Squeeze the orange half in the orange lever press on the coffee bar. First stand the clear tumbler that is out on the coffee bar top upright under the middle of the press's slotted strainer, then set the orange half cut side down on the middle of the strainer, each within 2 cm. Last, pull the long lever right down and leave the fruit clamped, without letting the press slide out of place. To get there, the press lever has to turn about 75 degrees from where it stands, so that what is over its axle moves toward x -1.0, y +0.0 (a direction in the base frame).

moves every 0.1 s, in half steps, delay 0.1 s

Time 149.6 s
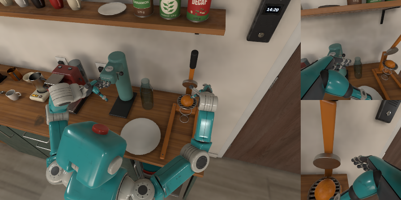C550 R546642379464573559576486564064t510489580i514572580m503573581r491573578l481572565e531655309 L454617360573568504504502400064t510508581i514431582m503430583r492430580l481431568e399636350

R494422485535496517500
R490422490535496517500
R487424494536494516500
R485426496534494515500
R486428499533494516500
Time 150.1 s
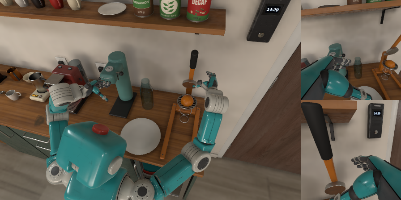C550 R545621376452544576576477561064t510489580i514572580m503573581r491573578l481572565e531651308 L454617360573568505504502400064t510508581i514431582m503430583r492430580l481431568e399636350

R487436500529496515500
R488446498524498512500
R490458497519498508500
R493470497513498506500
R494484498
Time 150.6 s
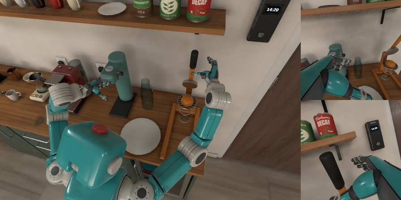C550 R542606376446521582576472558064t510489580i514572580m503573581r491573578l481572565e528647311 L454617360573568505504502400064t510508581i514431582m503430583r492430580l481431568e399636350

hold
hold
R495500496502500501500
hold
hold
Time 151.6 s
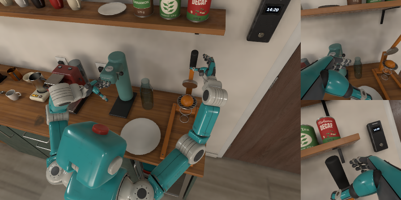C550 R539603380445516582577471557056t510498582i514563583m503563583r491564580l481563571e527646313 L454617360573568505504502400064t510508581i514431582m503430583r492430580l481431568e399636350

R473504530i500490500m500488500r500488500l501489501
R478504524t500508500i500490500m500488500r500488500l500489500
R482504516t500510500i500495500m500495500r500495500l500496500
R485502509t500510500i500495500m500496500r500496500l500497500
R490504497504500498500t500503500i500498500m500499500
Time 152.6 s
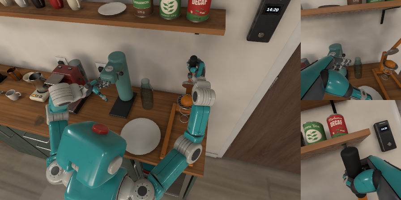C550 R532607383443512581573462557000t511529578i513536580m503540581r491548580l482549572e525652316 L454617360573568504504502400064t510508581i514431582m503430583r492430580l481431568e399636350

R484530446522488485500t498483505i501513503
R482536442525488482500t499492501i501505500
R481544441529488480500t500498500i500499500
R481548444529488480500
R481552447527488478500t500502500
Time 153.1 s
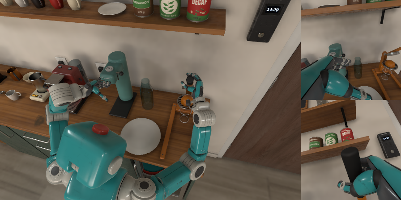C550 R528615370437504578561441553025t510513582i514548583m503547583r491548580l482549572e530670307 L454617360573568504504502400064t510508581i514431582m503430583r492430580l481431568e399636350

R483554451529490477500t500501500
R485558455529490477500
R485560458529492477500
R487562462529492477500
R489566466530494475500
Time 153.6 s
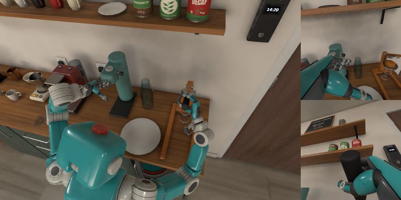C550 R524632357430498572541417537023t510514582i514547583m503547583r491548580l482549572e525687298 L454617360573568504504502400064t510508581i514431582m503430583r492430580l481431568e399636350

R491568470530494475500t500501500
R490568474528496474500
R492568478527496476500t500502499
R495568483526496477500
R497564488523498477500
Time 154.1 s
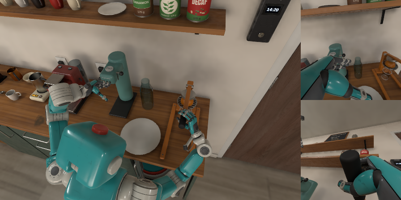C550 R522650350427496568519403515022t510515582i514547583m503547583r491548580l482549572e512698298 L454617360573568504504502400064t510508581i514431582m503430583r492430580l481431568e399636350

R497558490522500479500t499501500
R498550493521500481500
R498544496519500482500
R498540499517500485500
R500534500513502487500
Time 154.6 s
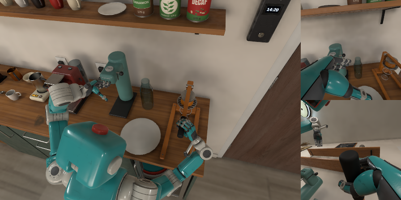C550 R522664349426495567502400496022t510515582i514547583m503547583r491548580l482549572e509700299 L454617360573568504504502400064t510508581i514431582m503430583r492430580l481431568e399636350

R500528500510502490500
R498524499509500495500t500502500
R498518499508500496500t501500500
R499512502505500497500t500499500l500498500
Rt500499500r501497499
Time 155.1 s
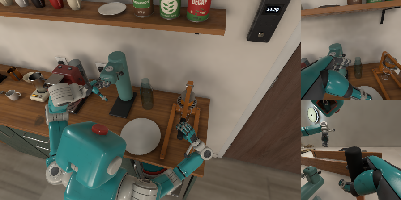C550 R522670349426494567496401486022t510516582i514549583m503547583r491550581l481552572e509699300 L454617360573568505504502400064t510508581i514431582m503430583r492430580l481431568e399636350

R498506499r501496499l501494500
Ri500496499r501495499
Ri500495499r500494499l501492500
Ri500494499
Ri500494500r500493499l502491500
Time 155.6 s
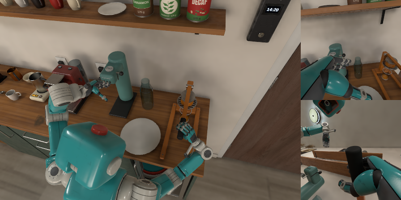C550 R522671349426494567495401486023t510515582i514550582m503547583r492551581l481553572e509699301 L454617360573568504504502400064t510508581i514431582m503430583r492430580l481431568e399636350

Rr501492499l502490500
Ri501494500r501492498l502489499
R500506500i501493500l502489499
Rr500492498l502488499
Ri500493499r500492498l502488499
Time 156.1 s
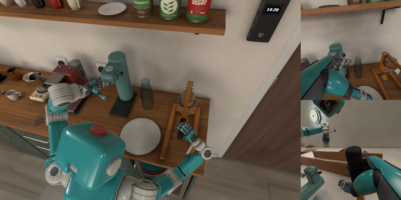C550 R522670349426494567494401485023t510515582i514549583m503547583r492549581l481552572e509699301 L454617360573568504504502400064t510508581i514431582m503430583r492430580l481431568e399636350

Ri500492499r500491498l502487499
R500508500500500503500
Rr500491497l503486498
R500510500499500502500l503486498
R500510500499500502500i499492499l503485498
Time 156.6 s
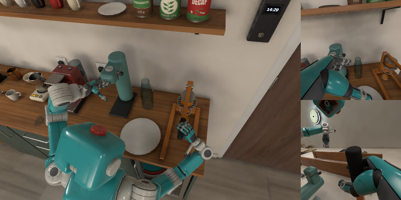C550 R522670349426494567494401484023t510515582i514548583m503547583r491548581l481551572e510698301 L454617360573568504504502400064t510508581i514431582m503430583r492430580l481431568e399636350

Rr501491497
Rl503484498
Rr501490497
R500512500l503483497
hold
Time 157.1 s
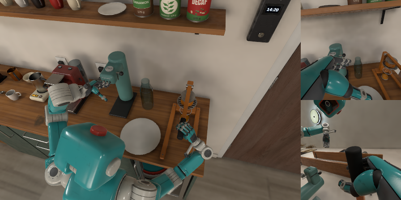C550 R522670349426494567494401484022t510515582i513547583m503547583r492548580l480551572e510698301 L454617360573568504504502400064t510508581i514431582m503430583r492430580l481431568e399636350

Ri501492499l503483497
Rl504482497
hold
Rl504482496
Rr501490497l504481496
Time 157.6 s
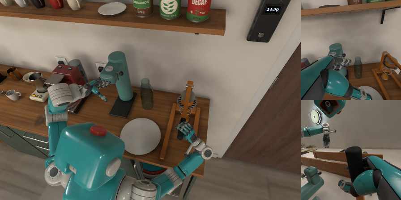C550 R522670349426494567494402484022t510515582i514547583m503547583r492548580l479550572e510698302 L453617360573568504504502400064t510508581i514431582m503430583r492430580l481431568e399636350

hold
Rl504480495
Rr500490497l505480495
hold
R500512503t500494500i501500500m500506500r500496498l506484497
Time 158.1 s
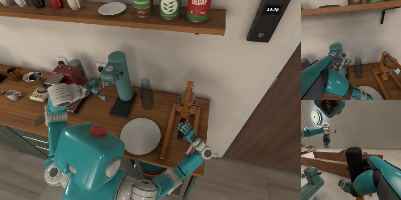C550 R522670349426494567493402483021t510515582i514545583m503547583r492547580l478549573e510698302 L453617360573568505504502400064t510508581i514431582m503430583r492430580l481431568e399636350

R500508500493500505500t500482500i501514501m500518500r500508500l509495501
R500500500491500505500t500481500i501518501m500519500r500512501l508500501
R498492499491500505500i500518500r501511501l506497500
R495488493493500505500i500513497r501512500l502498500
R500490487495500503500i499504499r500509499l501500499
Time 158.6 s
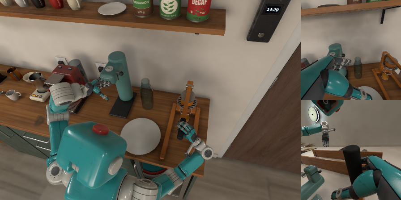C550 R523670350426495568496401488060t510496582i515566583m503566583r492559581l486551573e509699301 L455617361573568504504502400064t510508581i514431582m503430583r492430580l481431568e400636350

R510494485l501504499
R523496480i499499500l498512497
R532498477r500501500l496513497
R539498470r500501500
R546498462496500502500l497505498
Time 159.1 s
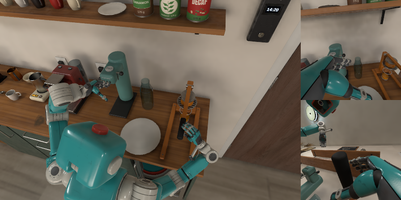C550 R528669345426496568497401490062t510495582i514566583m503567583r492567580l483563570e512698299 L454617360573568505504502400064t510508581i514431582m503430583r492430580l481431568e399636350

R541496456486500504500
R532494457477500507500
R524494460474500507500l500502499
R519494464477500507500
R515494468479500507500
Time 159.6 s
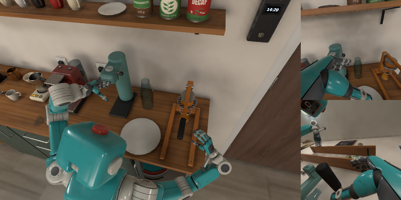C550 R538668335427503568501400507062t510495582i513566583m503567583r492567580l482565569e519696292 L454617360573568505504502400064t510508581i514431582m503430583r492430580l481431568e399636350

R511496473483500505500
R509496479488500503500
R505496484490500503500
R502498491493500502500
R498498496
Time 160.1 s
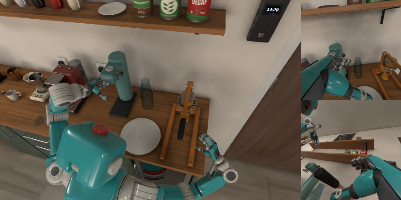C550 R541667329426509567505402519062t510495582i513566583m503567583r492567580l482567569e521696286 L454617360573568504504502400064t510508581i514431582m503430583r492430580l481431568e399636350

hold
hold
hold
hold
hold
